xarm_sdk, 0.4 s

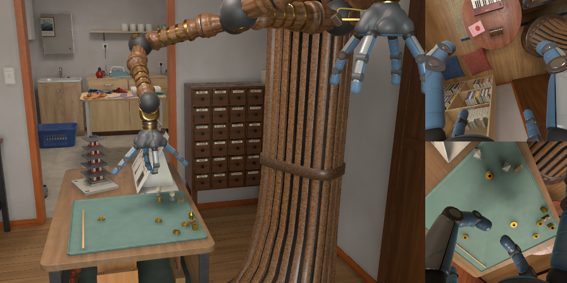R 480 -315 174, 0 -1 -100, 37 93 -1, 30, tips 0 -25 163, 146 0 157, 0 25 163, -146 0 158. L 472 564 607, 0 0 -100, 0 -100 0, 195, tips 0 110 179, 110 0 179, 0 -110 179, -110 0 179. Base. Camera 1467 983 721, -69 -67 -25, -70 72 1
right.set_servo_cartesian([480.1, -315.0, 174.4, -179.7, -0.1, 158.4])
right.set_gripper_position(132)
right.move_thumb(0.0, -24.7, 163.3)
right.move_index(145.8, 0.0, 157.4)
right.move_middle(-0.1, 25.2, 163.1)
right.move_ring(-146.0, -0.1, 157.5)
left.set_servo_cartesian([471.9, 563.6, 607.1, -180.0, 0.0, 0.0])
left.set_gripper_position(850)
left.move_thumb(0.0, 109.8, 178.8)
left.move_index(109.8, 0.0, 178.8)
left.move_middle(0.0, -109.8, 178.8)
left.move_ring(-109.8, 0.0, 178.8)
base.move(0.0, 0.0, 0.0)

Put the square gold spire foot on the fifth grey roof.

right.set_servo_cartesian([478.3, -221.8, 138.8, -180.0, 0.1, 156.7])
right.move_thumb(0.0, -24.5, 163.4)
right.move_index(145.7, 0.0, 157.6)
right.move_middle(-0.1, 24.6, 163.2)
right.move_ring(-145.7, -0.1, 158.2)
left.set_servo_cartesian([472.3, 563.9, 606.8, -180.0, 0.1, 0.0])
